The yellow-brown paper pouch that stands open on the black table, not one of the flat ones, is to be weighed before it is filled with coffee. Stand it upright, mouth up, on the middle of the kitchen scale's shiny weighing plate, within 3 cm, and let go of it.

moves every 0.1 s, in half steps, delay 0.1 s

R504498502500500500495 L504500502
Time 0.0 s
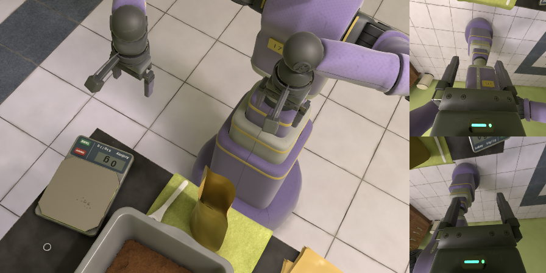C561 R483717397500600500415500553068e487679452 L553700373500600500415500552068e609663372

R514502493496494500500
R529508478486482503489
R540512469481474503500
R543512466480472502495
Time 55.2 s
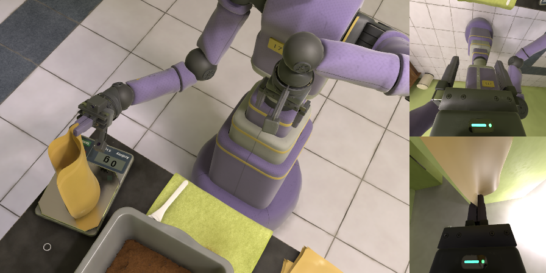C561 R453732375458455422589496455000e522754441 L554700373500600500415500552068e609663372

hold
hold
hold
hold
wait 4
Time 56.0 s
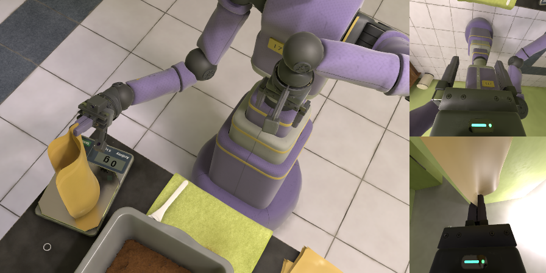C561 R453732375458455422589496455000e522754441 L554700373500600500415500552068e609663372

hold
hold
hold
hold
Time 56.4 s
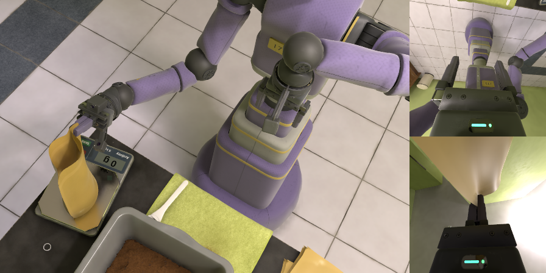C561 R453732375458455422589496455000e522754441 L554700373500600500415500552068e609663372

hold
hold
hold
hold
hold
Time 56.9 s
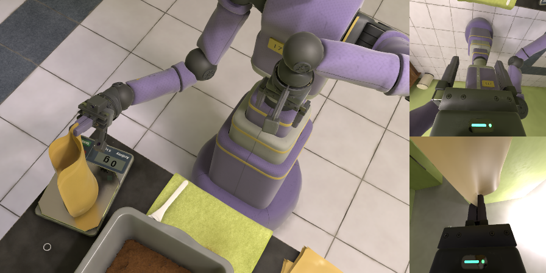C561 R453732375458455422589496455000e522754441 L554700373500600500415500552068e609663372

hold
hold
hold
hold
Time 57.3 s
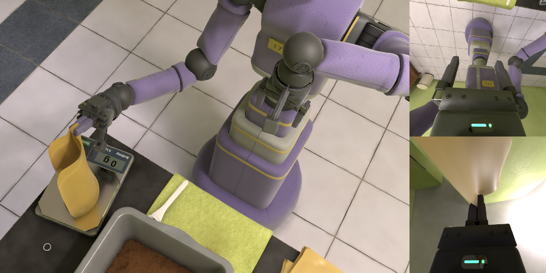C561 R453732375458455422589496455000e522754441 L554700373500600500415500552068e609663372

hold
hold
hold
hold
hold
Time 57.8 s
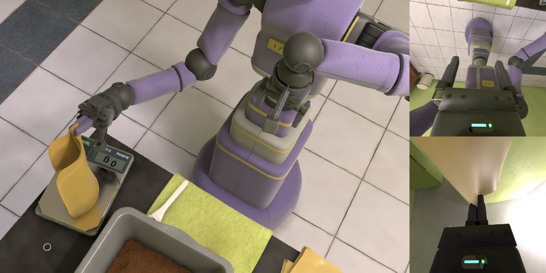C561 R453732375458455422589496455000e522754441 L554700373500600500415500552068e609663372

hold
hold
hold
hold
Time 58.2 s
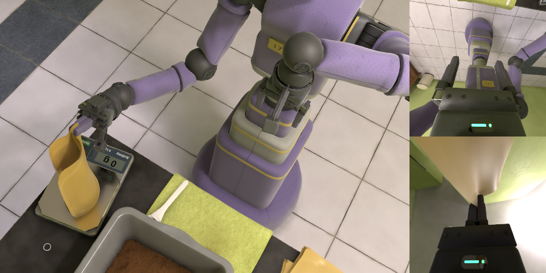C561 R453732375458455422589496455000e522754441 L554700373500600500415500552068e609663372

hold
hold
hold
hold
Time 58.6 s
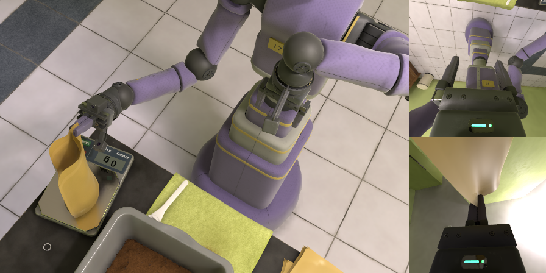C561 R453732375458455422589496455000e522754441 L554700373500600500415500552068e609663372

hold
hold
hold
hold
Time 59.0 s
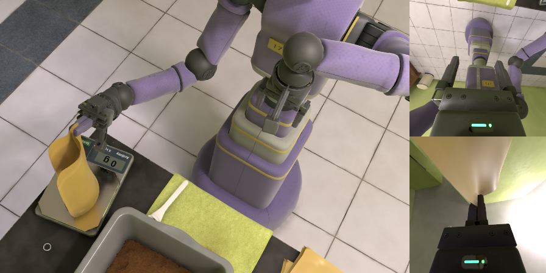C561 R453732375458455422589496455000e522754441 L554700373500600500415500552068e609663372

hold
hold
hold
hold
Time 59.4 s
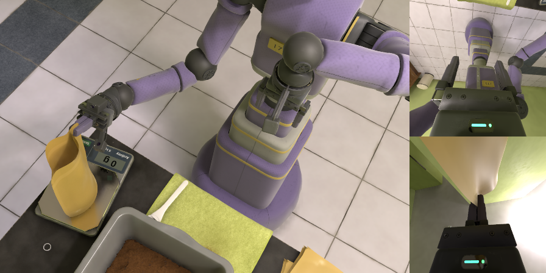C561 R453732375458455422589496455000e522754441 L554700373500600500415500552068e609663372

hold
hold
hold
hold
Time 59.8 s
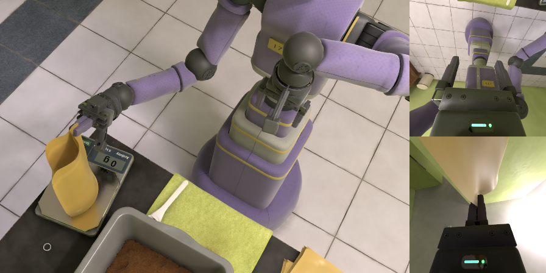C561 R453732375458455422589496455000e522754441 L554700373500600500415500552068e609663372

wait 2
R503500503
R503502503
hold
R502498501
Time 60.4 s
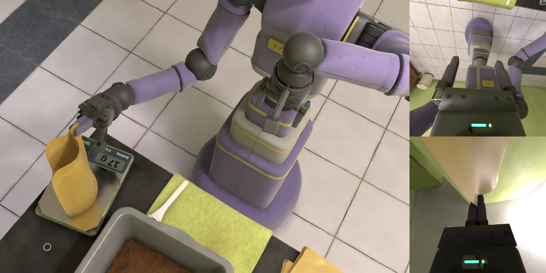C561 R453732376458455422589496455000e522754441 L554700373500600500415500552068e609663372

hold
hold
hold
hold
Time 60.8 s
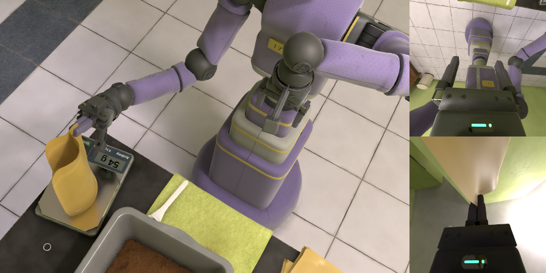C561 R453732375458454422589496455000e522754441 L554700373500600500415500552068e609663372

hold
hold
hold
hold
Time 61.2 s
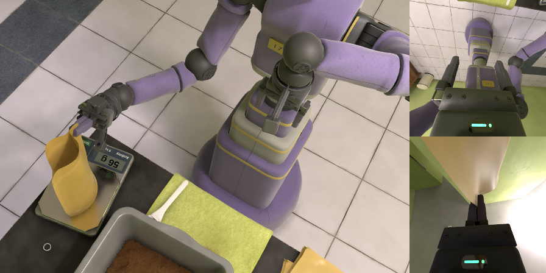C561 R453732376458454422589496455000e522754441 L554700373500600500415500552068e609663372

hold
hold
hold
hold
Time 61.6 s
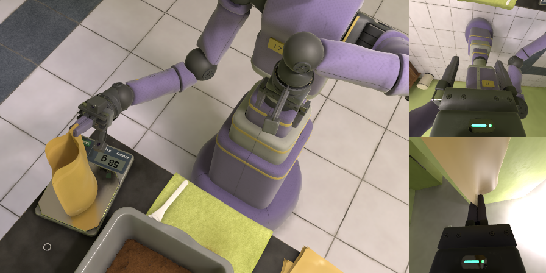C561 R453732375458454422589496455000e522754441 L554700373500600500415500552068e609663372

hold
hold
hold
hold
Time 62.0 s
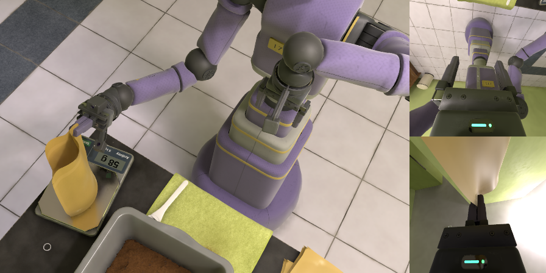C561 R453732375458454422589496455000e522754441 L554700373500600500415500552068e609663372

hold
R504498502500500500513
hold
hold
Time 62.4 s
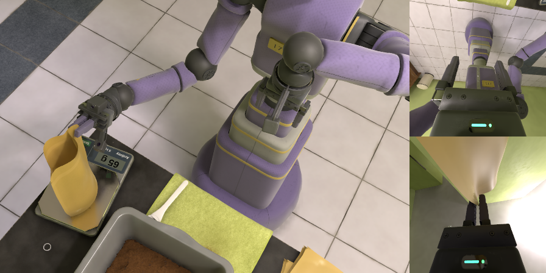C561 R453732375458455422589496455012e522754441 L554700373500600500415500552068e609663372

hold
R502498501500500500507
hold
hold
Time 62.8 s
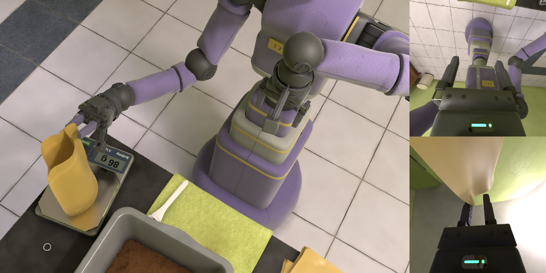C561 R453732375458455422589496455020e522754441 L554700373500600500415500552068e609663372

hold
hold
hold
hold
hold
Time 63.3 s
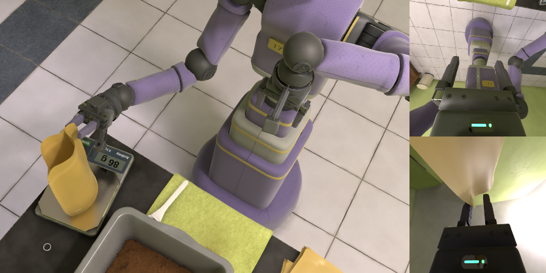C561 R453732375458455422589496455020e522754441 L554700373500600500415500552068e609663372

hold
hold
hold
hold
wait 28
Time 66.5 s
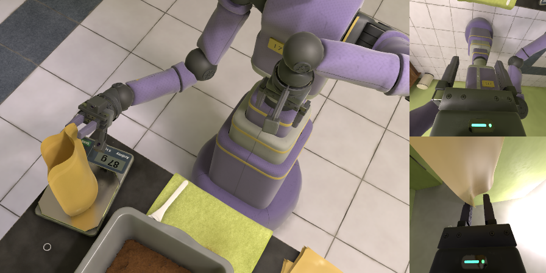C561 R453732375458455422589496455020e522754441 L554700373500600500415500552068e609663372

hold
hold
hold
hold
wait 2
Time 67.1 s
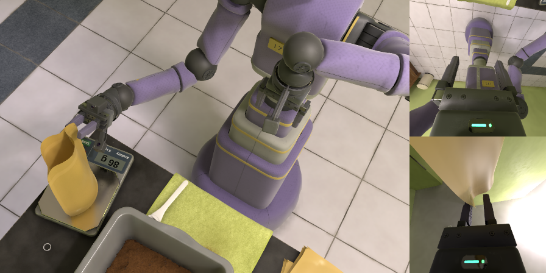C561 R453732375458455422589496455020e522754441 L554700373500600500415500552068e609663372

hold
hold
hold
hold
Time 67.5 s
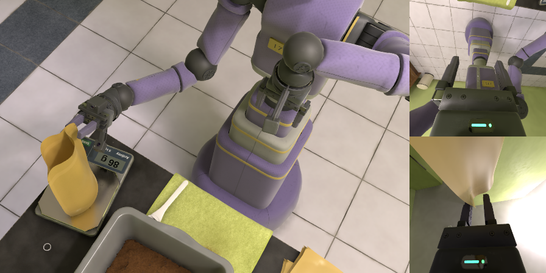C561 R453732375458455422589496455020e522754441 L554700373500600500415500552068e609663372

hold
hold
hold
hold
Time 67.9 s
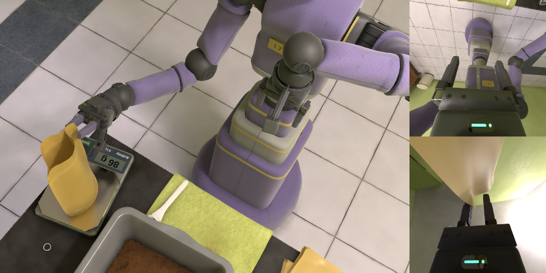C561 R453732375458455422589496455020e522754441 L554700373500600500415500552068e609663372

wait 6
R506498501
R512496498
R512496497
R512496497499500502505
R512496497
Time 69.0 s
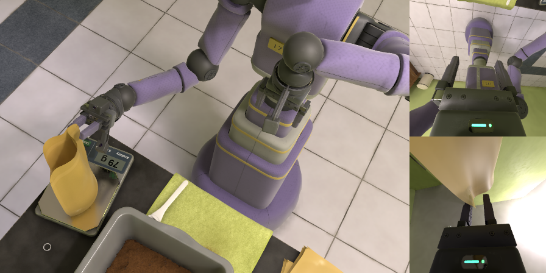C561 R454732375458455422589496455020e523754441 L554700373500600500415500552068e609663372

R510496498500500500509
R510498498
R512498497500500500508
R512496497
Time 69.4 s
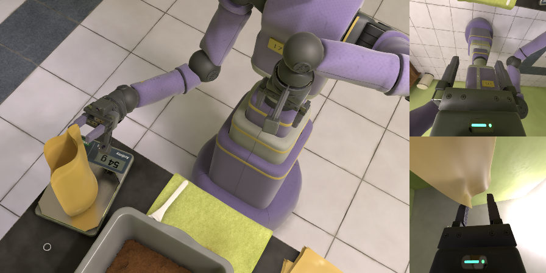C561 R456732374458454422589496455033e524754440 L554700373500600500415500552068e609663372

R510498498500498500508
R510498498
R510498498500500500508
R510496498
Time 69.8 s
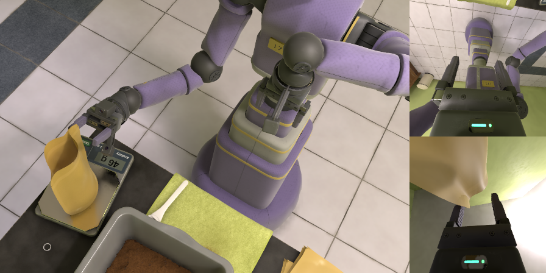C561 R458732373459454421589496455049e526755440 L554700373500600500415500552068e609663372

R510496498500500500508
R510498498
R510498498500500500503
hold
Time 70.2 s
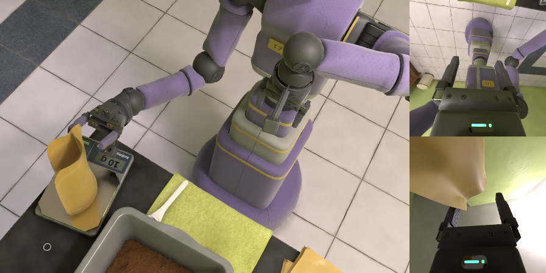C561 R460732372458454421589496455065e527755440 L554700373500600500415500552068e609663372

R504496502
hold
hold
hold
hold
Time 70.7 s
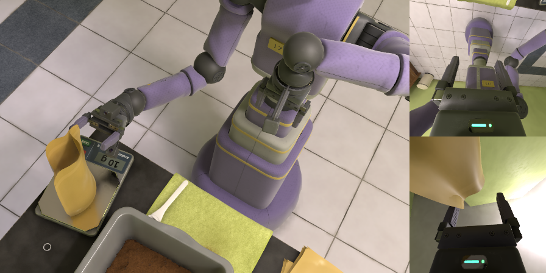C561 R460732372458455421589496455068e527755440 L554700373500600500415500552068e609663372

hold
hold
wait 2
R502498510
R502498516
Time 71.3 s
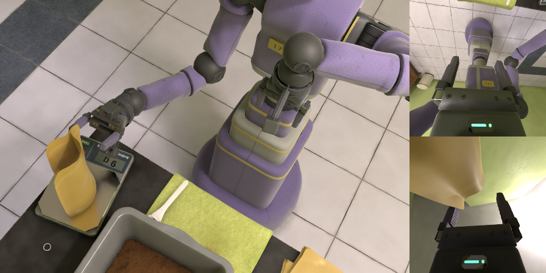C561 R460732372458455421589496455068e527755440 L554700373500600500415500552068e609663372

R503498519
R503498519
R502498512
hold
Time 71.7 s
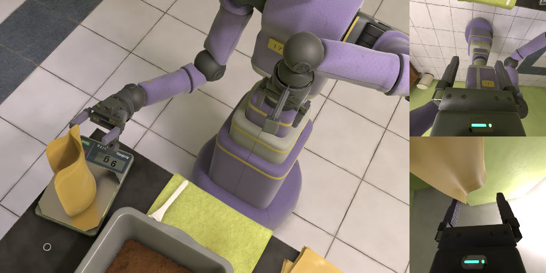C561 R460732375458455421589496455068e528756443 L554700373500600500415500552068e609663372

hold
hold
hold
R510492526
R517486555
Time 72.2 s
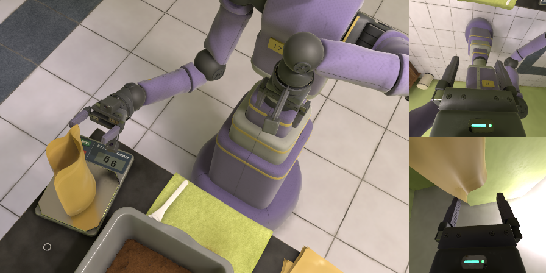C561 R460732376458455421589496455068e528756443 L554700373500600500415500552068e609663372

R523482578
R527480588
R527482584
R523484567
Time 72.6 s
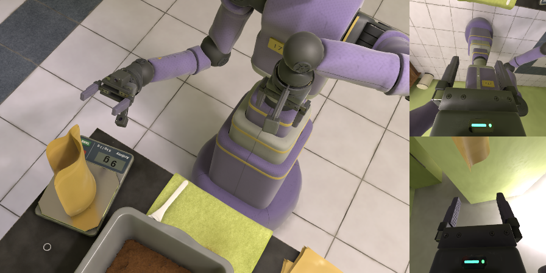C561 R465728393458455421589496455068e532760457 L554700373500600500415500552068e609663372

R514488539
hold
hold
hold
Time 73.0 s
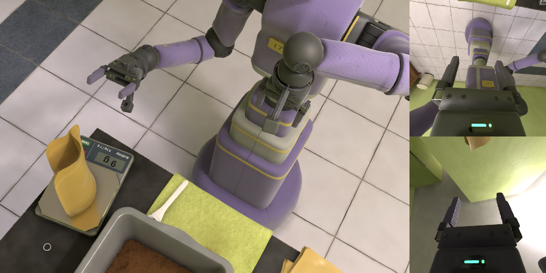C561 R467727400458455421589496455068e534760465 L554700373500600500415500552068e609663372

hold
hold
R502500501
R501502503
hold
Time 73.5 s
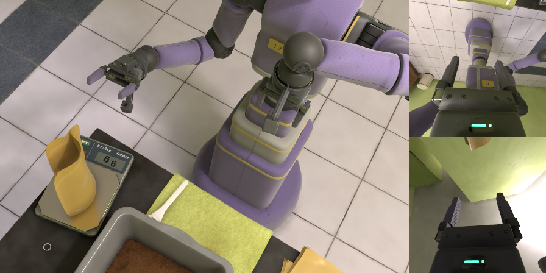C561 R467727400458455421589496455068e534761465 L554700373500600500415500552068e609663372

hold
hold
hold
hold
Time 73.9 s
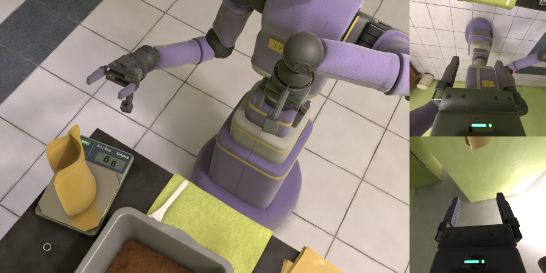C561 R467727400458455421589496455068e535761464 L554700373500600500415500552068e609663372

hold
hold
hold
hold
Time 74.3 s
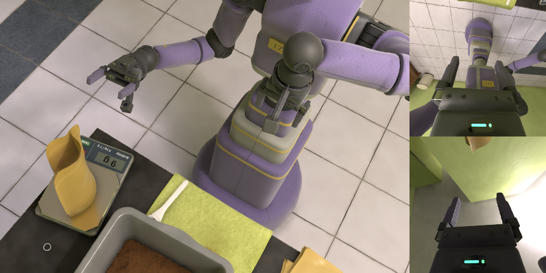C561 R467727400458455421589496455068e535761465 L554700373500600500415500552068e609663372

done
